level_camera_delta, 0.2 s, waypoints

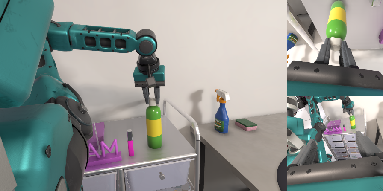R 168 -25 22, -47 21 85, 88 13 46, 94. L 22 174 590, 7 92 39, -98 0 17, 25. Camera 357, -1 26 97, 100 6 0

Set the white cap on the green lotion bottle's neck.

R500500500 L500501500500500500519
